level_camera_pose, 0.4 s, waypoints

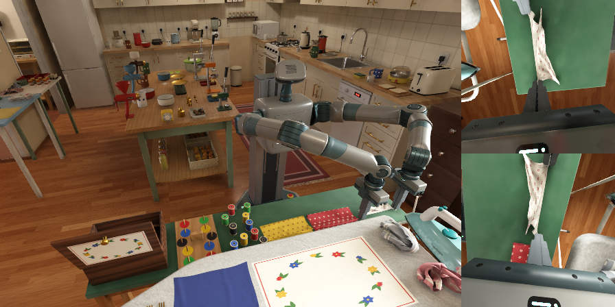R 542 820 764, 1 100 1, 28 0 -96, 0. L 711 816 815, -1 100 -1, -28 0 96, 2. Base. Camera 1633, -2 54 84, 100 3 0
R636705441501600501528500404000 L678704454499600499472500596002 B500500500

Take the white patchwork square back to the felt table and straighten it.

R635705440501600500528500404001 L678704453499600499472500596018
